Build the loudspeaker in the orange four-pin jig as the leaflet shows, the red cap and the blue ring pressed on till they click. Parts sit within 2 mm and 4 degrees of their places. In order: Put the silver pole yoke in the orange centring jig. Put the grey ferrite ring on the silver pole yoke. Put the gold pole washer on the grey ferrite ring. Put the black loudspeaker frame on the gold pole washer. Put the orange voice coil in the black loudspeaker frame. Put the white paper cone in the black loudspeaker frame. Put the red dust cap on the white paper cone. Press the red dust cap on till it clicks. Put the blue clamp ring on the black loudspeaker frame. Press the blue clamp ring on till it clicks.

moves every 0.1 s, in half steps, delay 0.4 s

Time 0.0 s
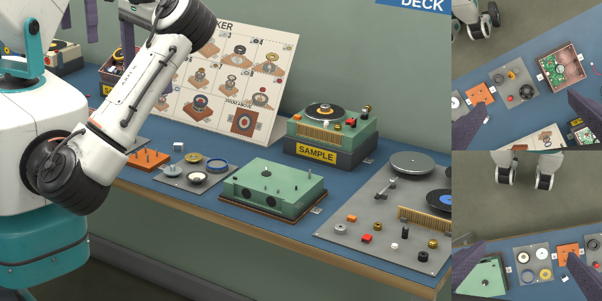C526 R457644619500600500440500580128e481590549 L408643697500600500439500580128e343593664

hold
B500500495
B500500483
B500500468
L503500499 B500500453
R501500498 L504500498 B500500441
R501500498 B500500434
R501500498 B500500431
R501500498 B500500433
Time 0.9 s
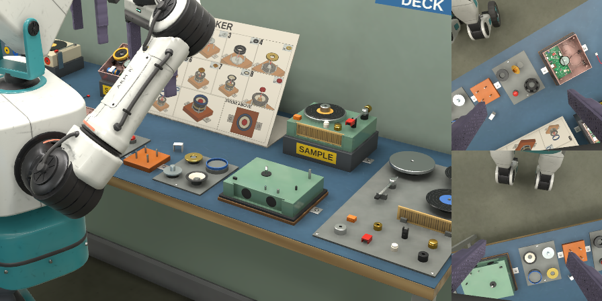C526 R461644615500600500445500584128e480590545 L418643696500600500445500583128e349593666

B500500439
B500500448
R499500502 B500500461
L499500502 B500500476
hold
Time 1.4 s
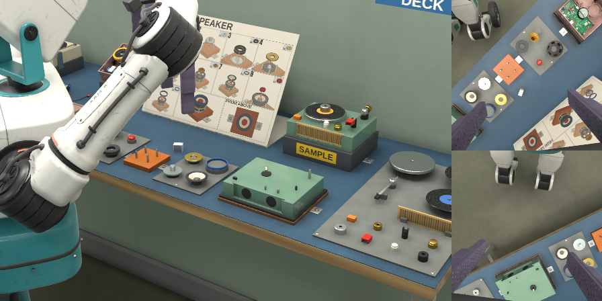C526 R475644595500600500468500595128e476590523 L453643684500600500467500594128e378593673

R498500503 L498500503
hold
hold
hold
hold
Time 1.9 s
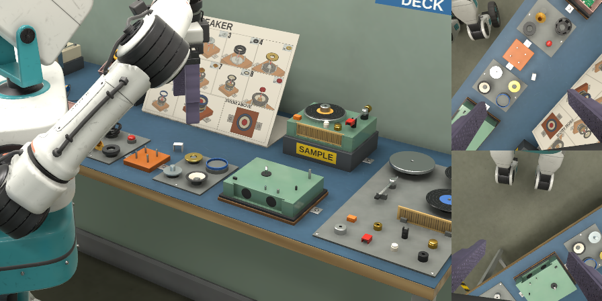C526 R478644586500600500477500597128e471590512 L466643677500600500477500597128e393593674

hold
L500516486500490500460
L501536469500482500460
L503558452500480500460
L503576440500478500500
L502586437500478500460
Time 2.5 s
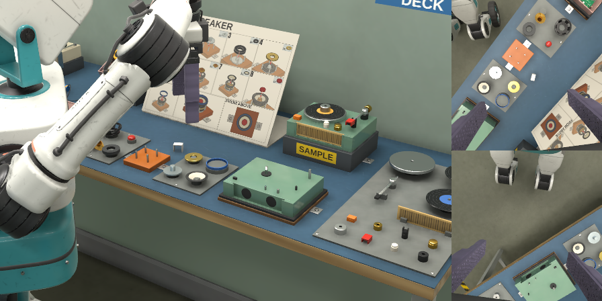C526 R478644587500600500477500597128e471590513 L465643677500600500476500597128e392593674

L501588439498480499460
L502592444498480499470
L501594451498478499500
L501596458498478499500
L502598463498478499500
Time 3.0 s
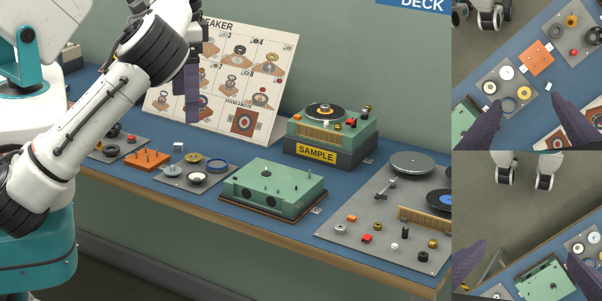C526 R478644587500600500477500597128e471590513 L466662663500600501457499590068e392594675

L500592474498478499500
L501580484498480499500e534516506
L500560493500480500500e525524513
L499538497500480500500
L501518498498488499500
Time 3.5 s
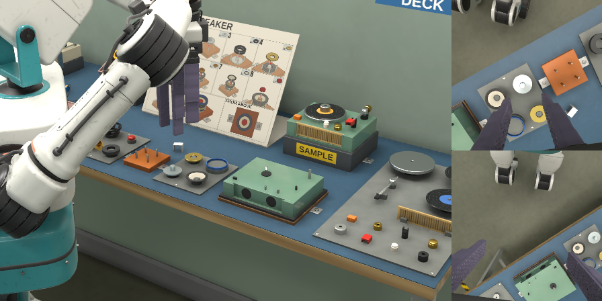C526 R478644587500600500477500597128e471590513 L466689651500600500439500580048e399594675

hold
hold
hold
L501526503500500500474
L500550500
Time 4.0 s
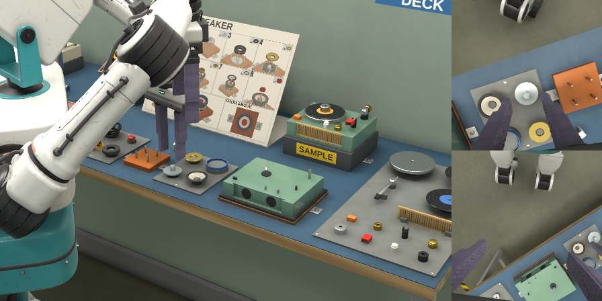C526 R478644587500600500477500597128e471590513 L466700649500600500428500570048e405598676

L500550500
L500532500
L500518500
L500508500
hold
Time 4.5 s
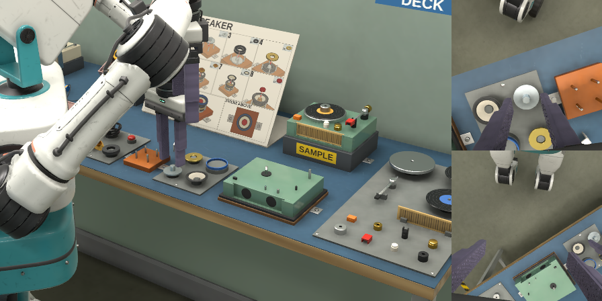C526 R478644587500600500477500597128e471590513 L466707649500600500428500570033e408600676

hold
L500500500500500500488
hold
hold
hold
L500488500
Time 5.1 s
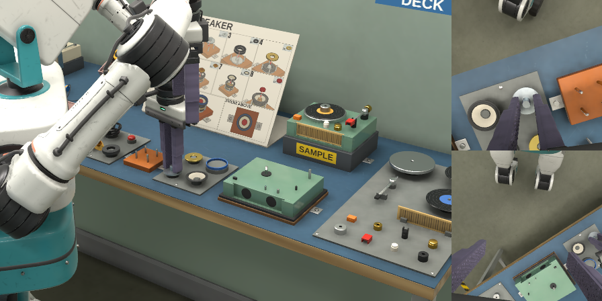C526 R478644587500600500477500597128e471590513 L466711649500600500428500570022e410601677

L500466500500500500497
L491456511500496500500
L474462529500492500500
L455476547500490500500
L443488563502490501500
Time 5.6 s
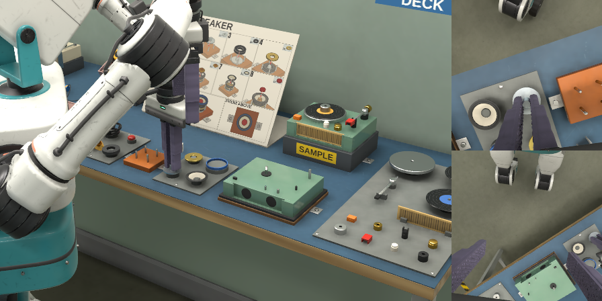C526 R478644587500600500477500597128e471590513 L466709649500600500428500570012e410601677

L443498563502488501500
L450508556502488501500
L464514541502488501500
L477516525502488501500
L488512511502492501500
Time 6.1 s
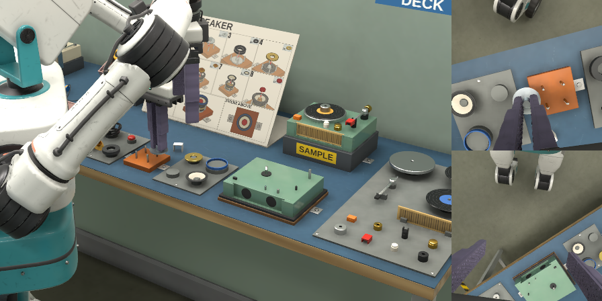C526 R478644587500600500477500597128e471590513 L456701661500600500423501564012e393603681

hold
L499500502
hold
hold
L500502500
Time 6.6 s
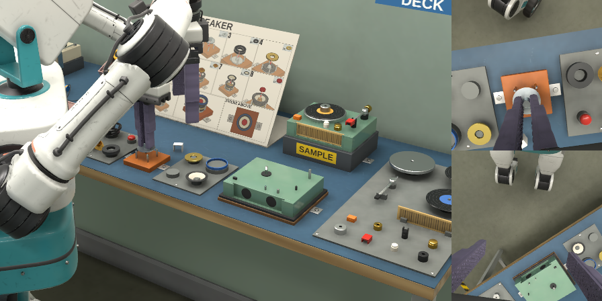C526 R478644587500600500477500597128e471590513 L449705668500600500417500556012e381608684

L502504501
L502506501
L502508501
L500510500
L500510500
L500510500
L500510500e504498500
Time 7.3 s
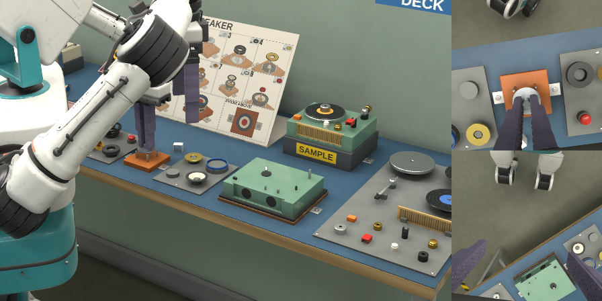C526 R478644587500600500477500597128e471590513 L449705669500600500417500556012e382608684

L500510500e504498500
L500510500e504502500
L500510500e503504502
L500510500e503502502
L500508500500500500506
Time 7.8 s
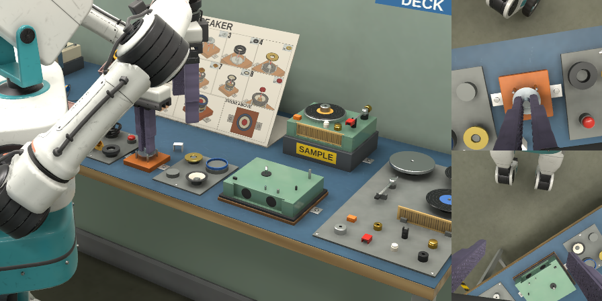C526 R478644587500600500477500597128e471590513 L449708669500600500417500556012e383609684

hold
hold
hold
hold
hold
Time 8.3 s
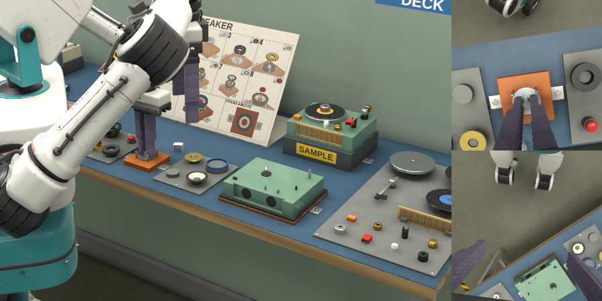C526 R478644587500600500477500597128e471590513 L449711669500600500417500556012e384610685

L498478499
L494456501500498500500
L476454508500490500500
L451466516500482500536
L433478523500478500500e429470466
L422488526499476502500e428464456
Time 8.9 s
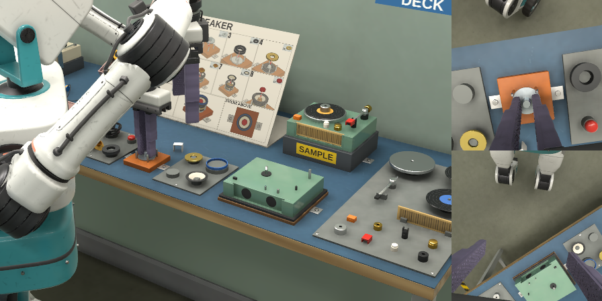C526 R478644587500600500477500597128e471590513 L449709669500600500417500556018e383609685

L425498523499476502500e440468457
L439508520499476502500
L460514515502478501500
L478514508502480501500
L491508503501488503500
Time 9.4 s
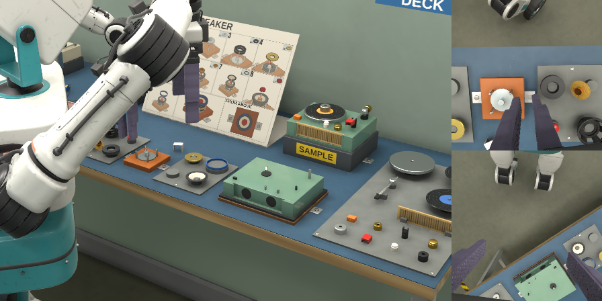C526 R478644587500600500477500597128e471590513 L436701673501600500409501542024e367602677

hold
L500500500500498500500
hold
hold
L502522501
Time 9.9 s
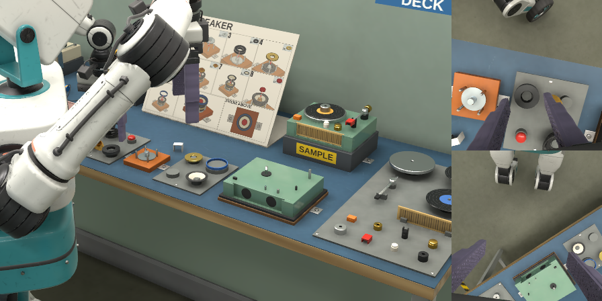C526 R478644587500600500477500597128e471590513 L426704676500600500403500525054e361598672

L503540499
L501538498
L500524500
L500512500
L500506500
